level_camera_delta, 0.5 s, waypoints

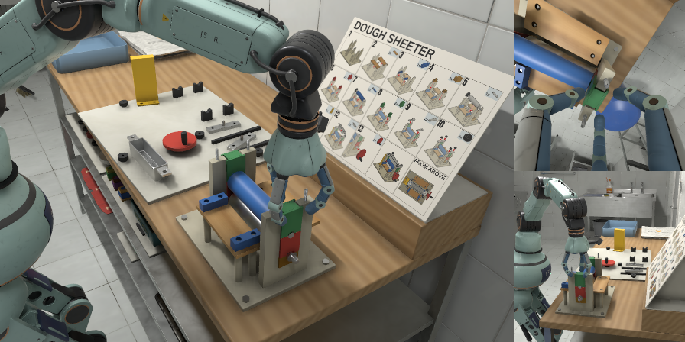R 68 478 605, 1 100 4, 49 3 -87, 48, tips 0 -33 146, 27 16 146, -28 16 146. Base. Camera 660, 1 56 83, 100 -2 0

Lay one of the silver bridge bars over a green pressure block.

R507453541498495497491t500506498i493496498m507495498 B500500500
